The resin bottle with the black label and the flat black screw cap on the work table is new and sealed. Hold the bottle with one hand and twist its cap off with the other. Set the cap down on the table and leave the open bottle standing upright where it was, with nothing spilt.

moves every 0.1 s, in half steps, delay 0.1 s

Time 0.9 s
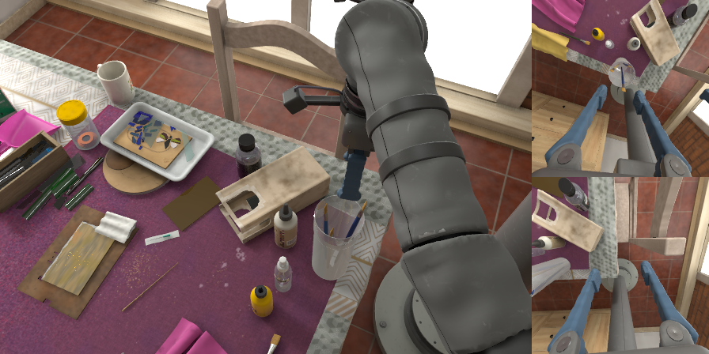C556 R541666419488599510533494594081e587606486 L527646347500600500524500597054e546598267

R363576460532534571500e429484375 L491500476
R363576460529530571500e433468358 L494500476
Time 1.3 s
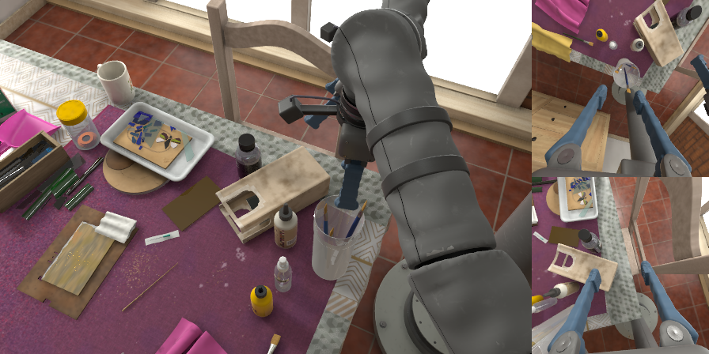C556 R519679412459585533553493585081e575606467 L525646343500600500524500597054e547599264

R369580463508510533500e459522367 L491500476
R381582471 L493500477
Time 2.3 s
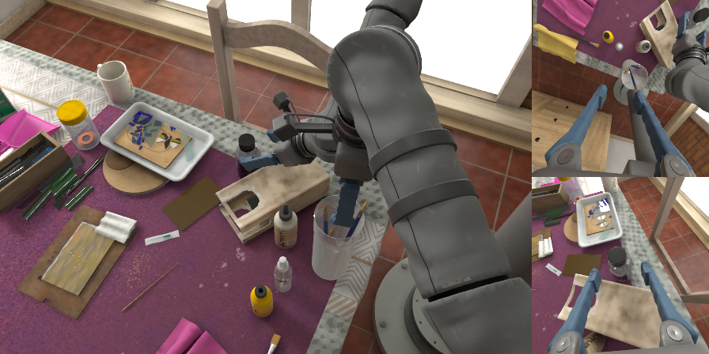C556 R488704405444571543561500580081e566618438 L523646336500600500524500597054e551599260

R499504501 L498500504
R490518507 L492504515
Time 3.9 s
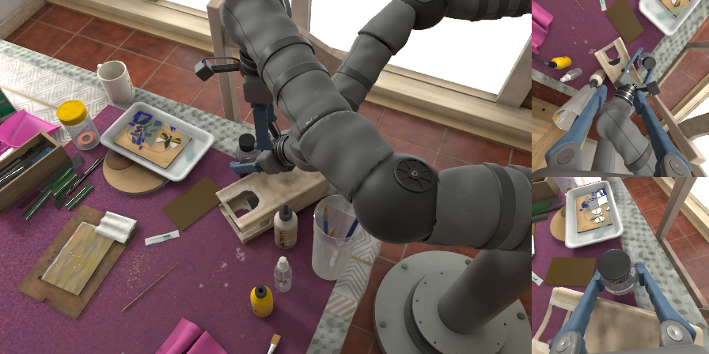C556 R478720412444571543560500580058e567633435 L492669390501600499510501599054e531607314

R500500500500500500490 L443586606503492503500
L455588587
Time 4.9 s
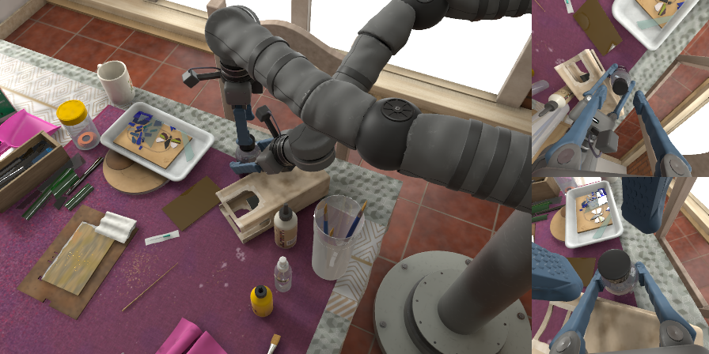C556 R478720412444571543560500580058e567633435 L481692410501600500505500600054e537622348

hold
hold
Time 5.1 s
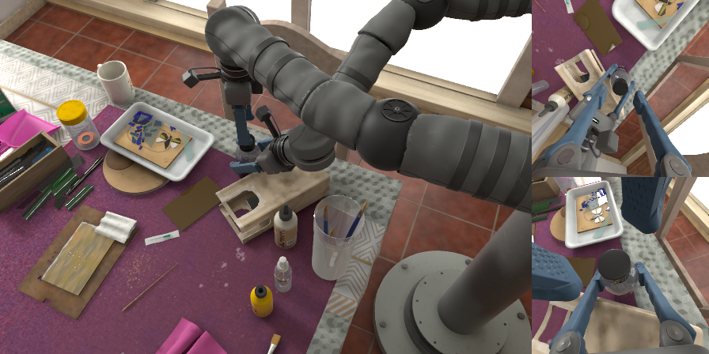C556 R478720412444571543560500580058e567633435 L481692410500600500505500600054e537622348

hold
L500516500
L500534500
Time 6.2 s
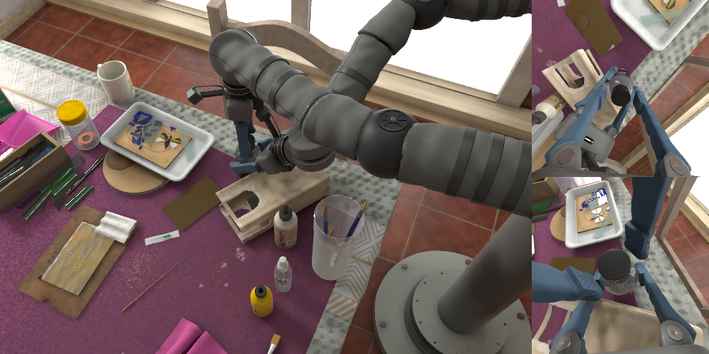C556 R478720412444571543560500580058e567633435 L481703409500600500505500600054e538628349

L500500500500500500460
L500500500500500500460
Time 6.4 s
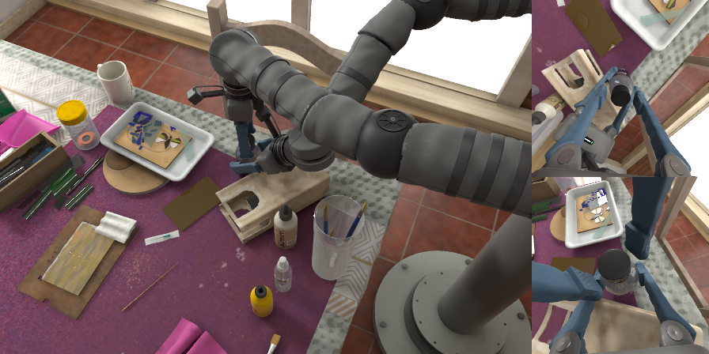C556 R478720412444571543560500580058e567633435 L481703409500600500505500600054e538629349

hold
L500500500500500500462
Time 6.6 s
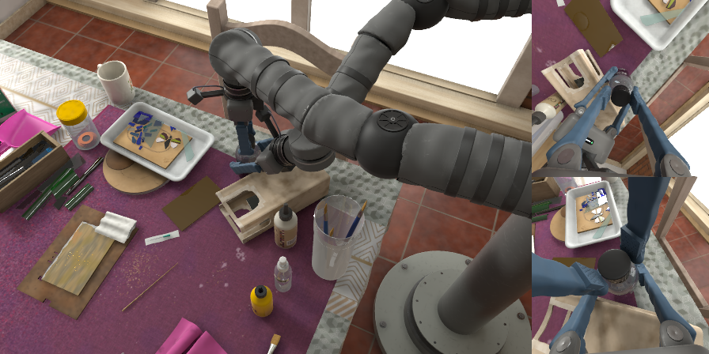C556 R478720412444571543560500580058e567633435 L481703410500600500505500600036e538629349

hold
L500500500500498500500
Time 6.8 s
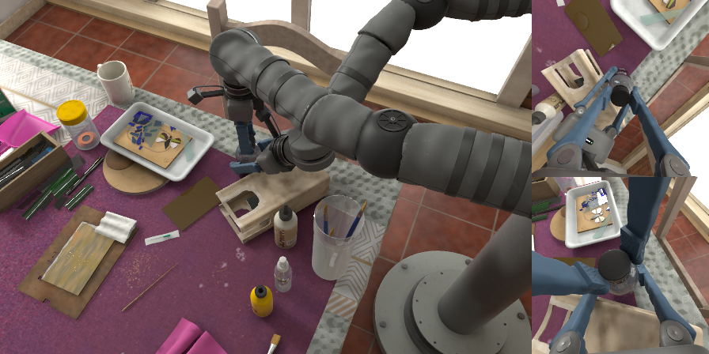C556 R478720412444571543560499580058e567633435 L481703410500600500505500600035e538629349

L500500500500482500500
L500500500500462500500
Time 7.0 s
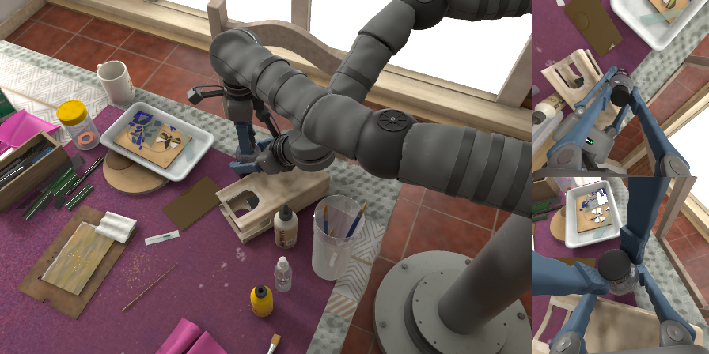C556 R478720412444571543560499580058e567633435 L481703409500600500505500600035e538629349

L500498500500428500500
L500498500500398500500
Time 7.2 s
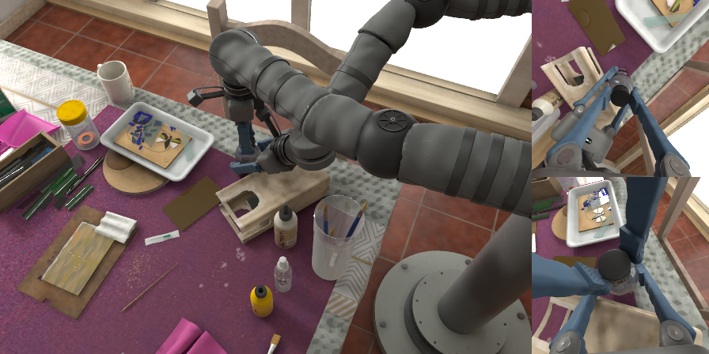C556 R478720411443571541558500581058e567633436 L481703409500600500496500600035e538629349

L500498500500374500500
L500498500500360500500e499512496
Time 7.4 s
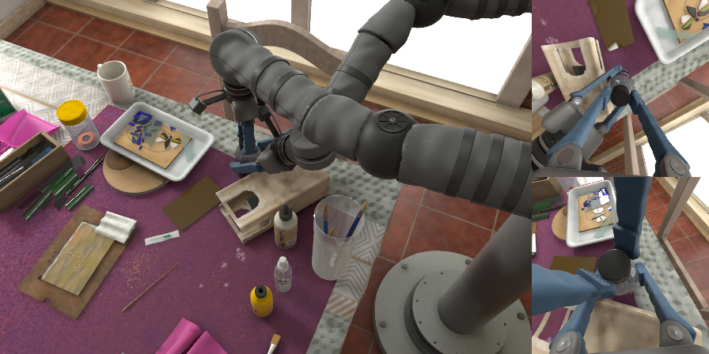C556 R478720412443571542559500581058e567632436 L481703410500600500467500594035e538629349

L499498499500354500500
L499498499499354501500
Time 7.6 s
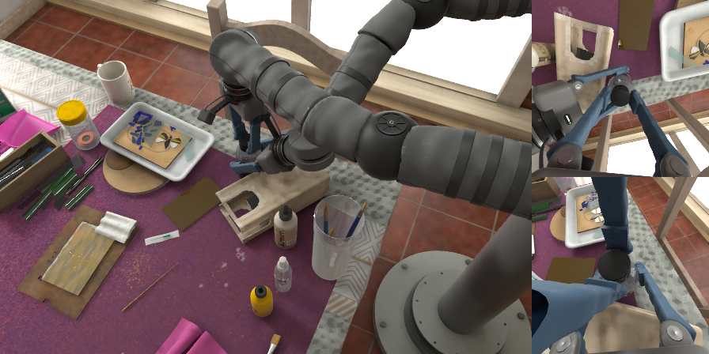C556 R478720412444571543560500580058e567633435 L481703410500600500433500574035e538629349

L499498499499354501500
L500498500499354501500
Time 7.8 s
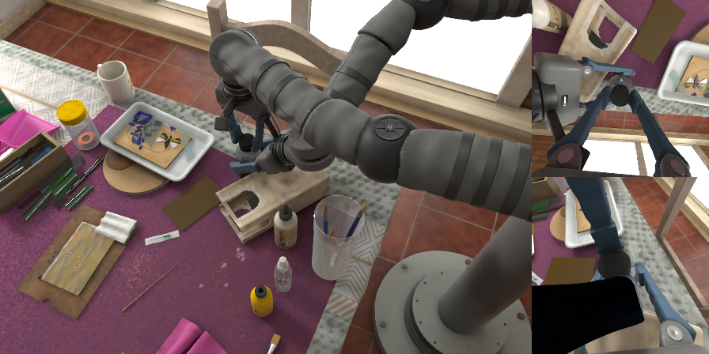C556 R478720412444571543560499580058e567633435 L481703410500600500409500542035e538630349

L500498500500354500500
L500498500500354500500
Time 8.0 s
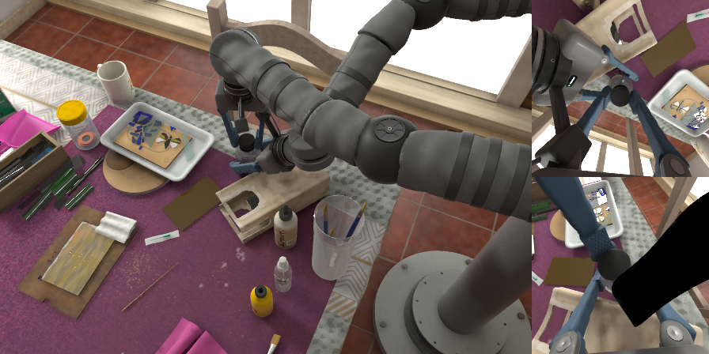C556 R478720412444571543560500580058e567633435 L481703410500600500400500502035e538631349

L500498500500354500500
L500498500500354500500e503512503
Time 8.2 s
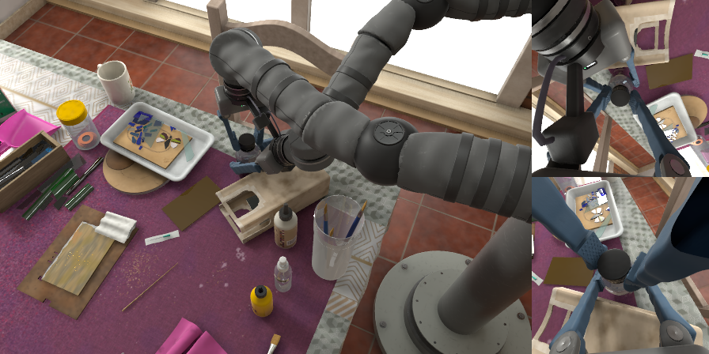C556 R478720412444571543560499580058e567633435 L481703410500600500408500462035e538631348

L500498500499354499500e504514504
L500498500499354499500
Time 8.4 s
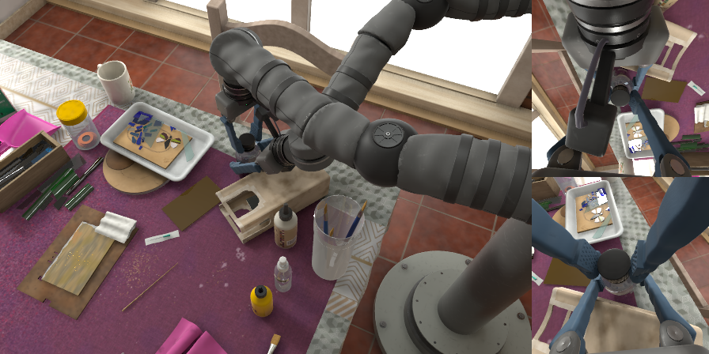C556 R478720412444571543560499580058e567633435 L481703410500600500430500428035e538632348

L500498500499354499500
L501498499500354500500
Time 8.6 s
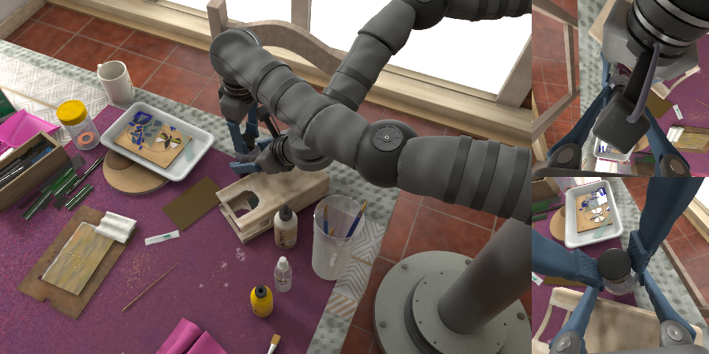C556 R478720412444571543560499580058e567633435 L481703410500600500465500406035e538633349

L501498499500354500500
L501498499500354500500e499496499
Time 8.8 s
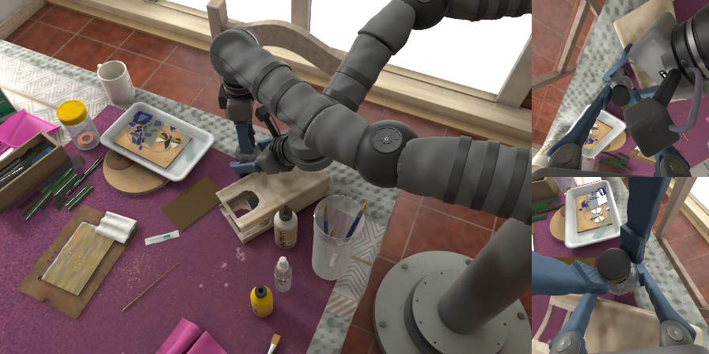C556 R478720412444571543560499580058e567633435 L481703410500600500505500400035e538634349

L499498499499352499500e500492503
L500498500499352499500e501492504
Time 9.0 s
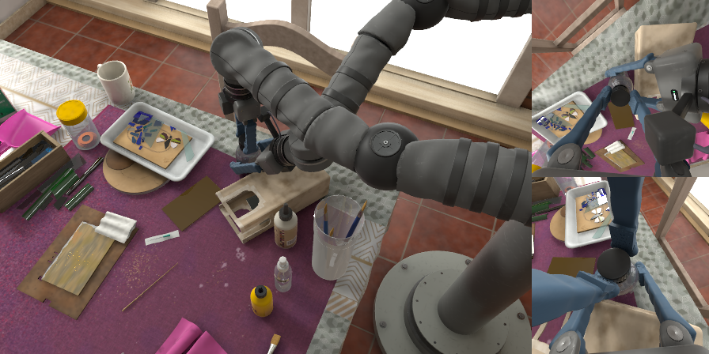C556 R478720412444571543560499580058e567633435 L481702410500600500544500410035e538635348

L500498500500352500500e500494503
L500498500500354500500
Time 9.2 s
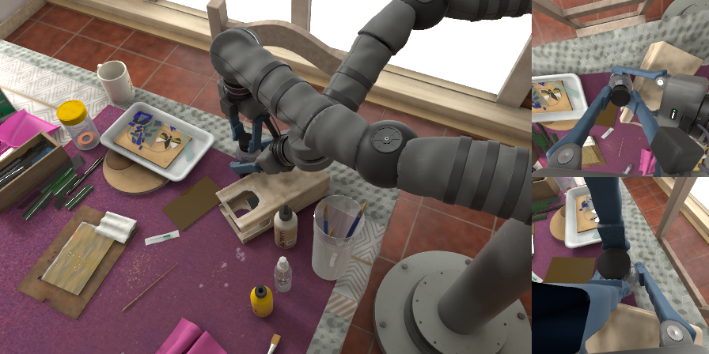C556 R478720412444571543560499580058e567633435 L481702410500600500577500436035e538634349

L500498500500354500500
L500498500501354499500
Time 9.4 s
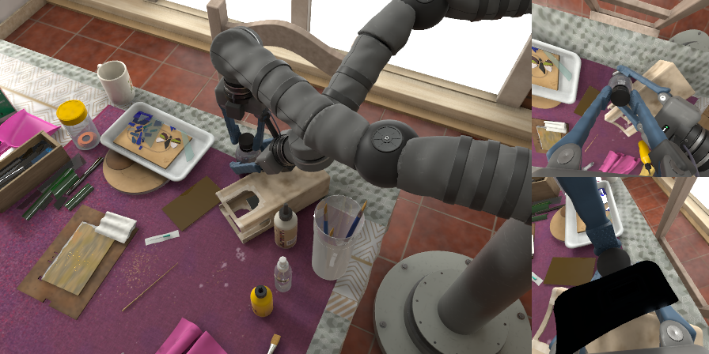C556 R478720412444571543560499580058e567633435 L481702410500600500596500472035e538634349

L500498500500354500500
L500498500500356500500
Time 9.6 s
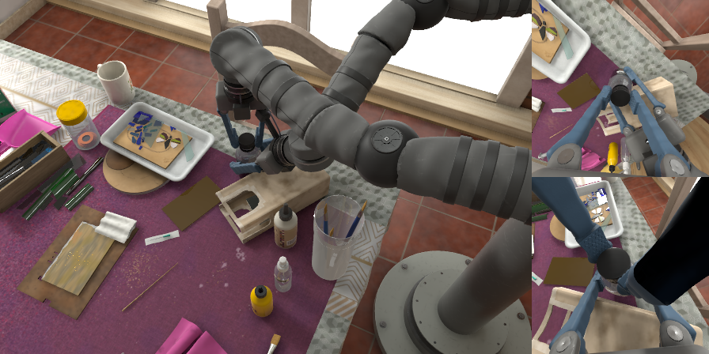C556 R478720412444571543560499580058e567633435 L481702410500600500599500512035e538634349

L500498500500370500500
L500498500500390500514
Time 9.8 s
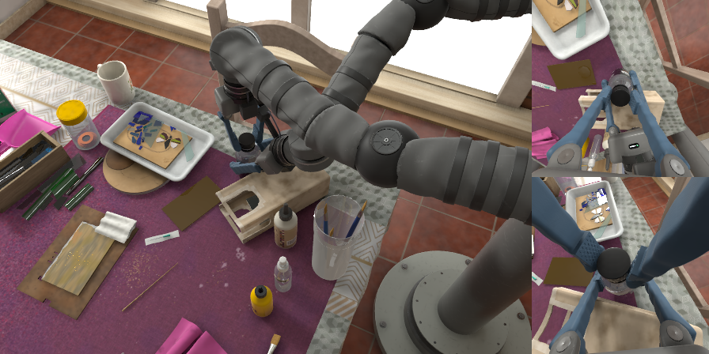C556 R478720412444571543560499580058e567633435 L481702410500600500586500550035e539635349

L500498500500428500500
L500498500500462500500
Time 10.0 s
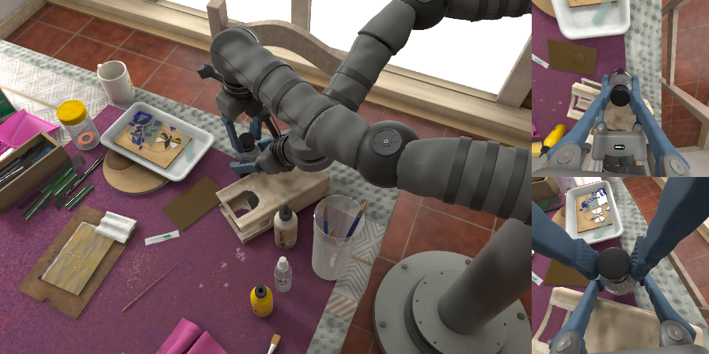C556 R478720412444571543560499580058e567633435 L481702410500600500567500574035e539635349

hold
L500500500501502499500
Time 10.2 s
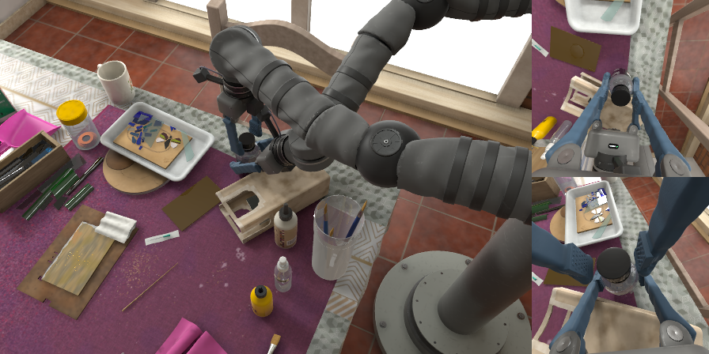C556 R478720412444571543560500580058e567633435 L481702410500600500560500580049e539635350

L501500499500530500500
L500500500500562500500
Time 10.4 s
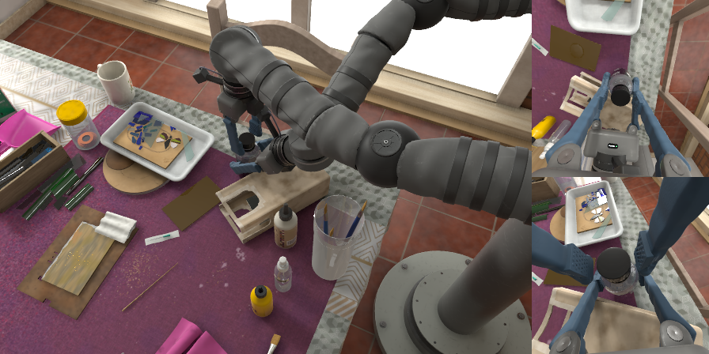C556 R478720412444571543560500580058e567633435 L481702410500600500560500580049e539635350

L500500500500594500500
L500500500500610500500
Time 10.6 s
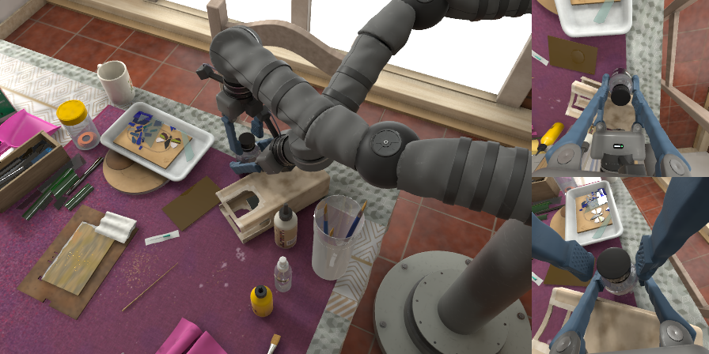C556 R478720412444571543560499580058e567633435 L481702409500600500574500567049e539635349

L500502500500610500500
L500500500500596500500
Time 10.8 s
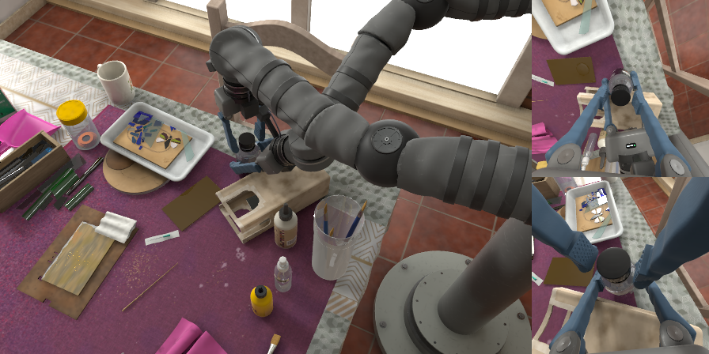C556 R478720412444571543560499580058e567633435 L481702410500600500591500541049e539634349

L500500500500564500500
L499500499500534500500
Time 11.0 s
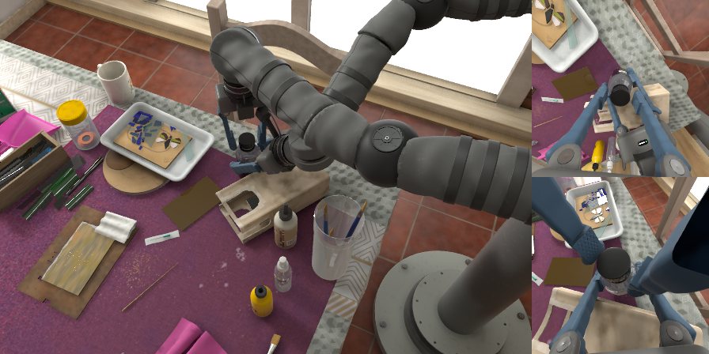C556 R478720412444571543560499580058e567633435 L481702410500600500599500515049e538634349

L500500500
L500500500500504500460
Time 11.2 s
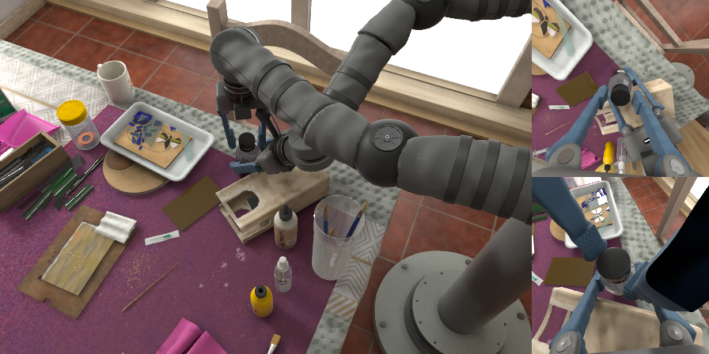C556 R478720412444571543560499580058e567633435 L481702409500600500600500506049e538633349

L500500500500500500460
L500500500500500500460
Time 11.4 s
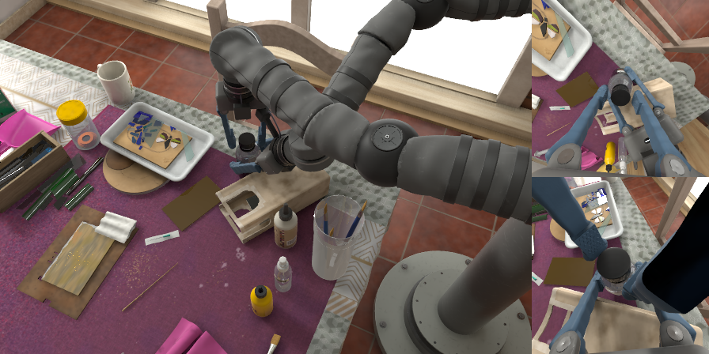C556 R478720412444571543560499580058e567633435 L481702410500600500600500506049e538633349

L500500500500500500460
L500500500500500500490
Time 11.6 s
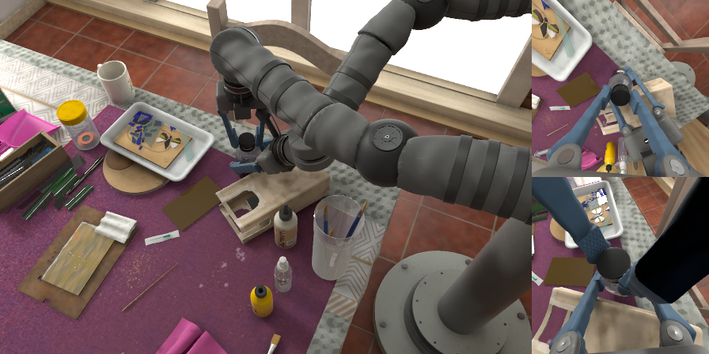C556 R478720412444571543560499580058e567633435 L481702410500600500600500506036e538633349

L500500500500500500490
L500500500500494500490
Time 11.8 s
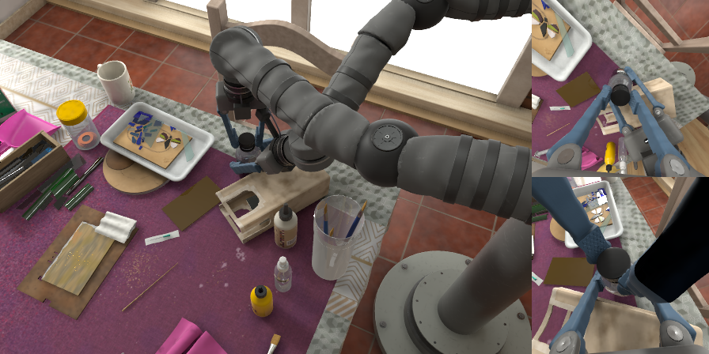C556 R478720412444571543560499580058e567633435 L481702410500600500600500506035e538633349

L500500500500468500500
L500500500500438500500
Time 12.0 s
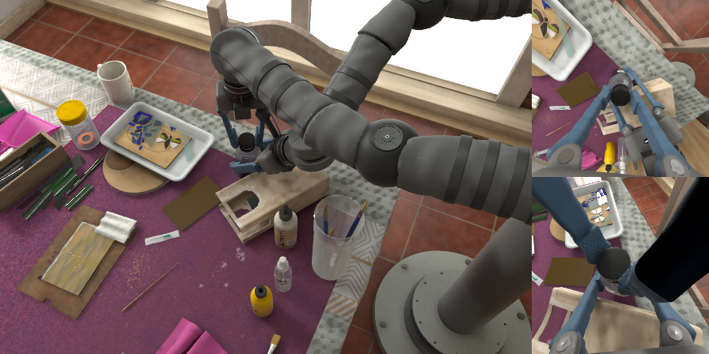C556 R478720412444571543560499580058e567633435 L481702410500600500600500507035e538633349

L500500500500406500500
L500498500500390500500
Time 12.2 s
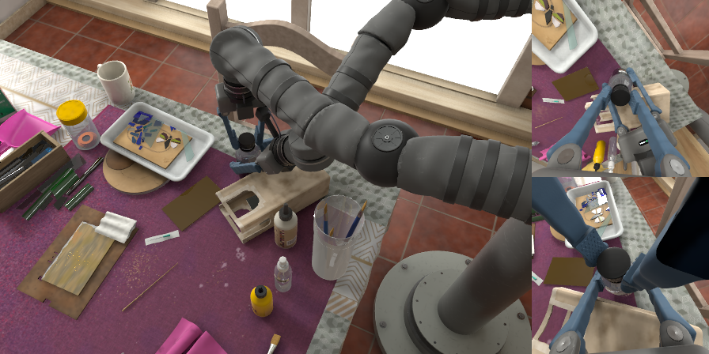C556 R478720412444571543560499580058e567633435 L481702410500600500597500525035e538633349

L500498500500390500500
L500498500500404500500
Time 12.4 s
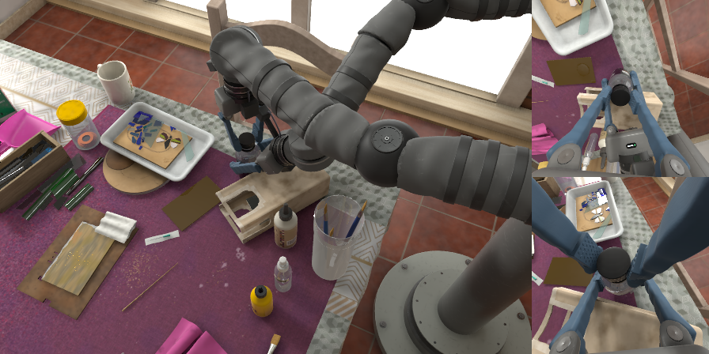C556 R478720412444571543560499580058e567633435 L481702410500600500584500554035e538634349

L500496500500434500500
L500492500
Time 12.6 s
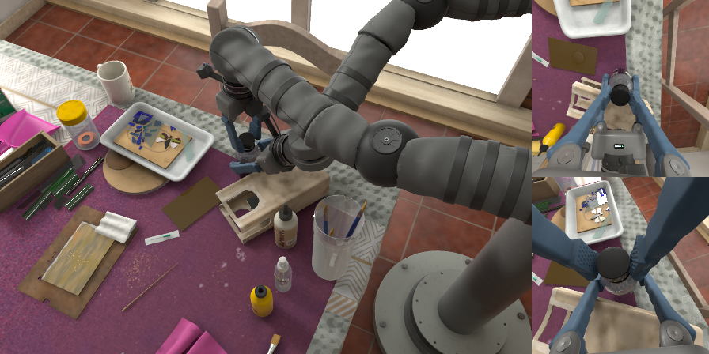C556 R478720412444571543560499580058e567633435 L481702410500600500567500575035e539634349

hold
hold
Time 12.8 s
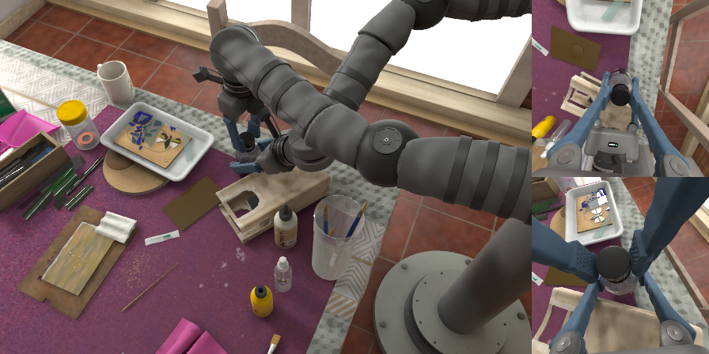C556 R478720412444571543560500580058e567633435 L481701410500600500559500580035e539634349

hold
hold
L500480500
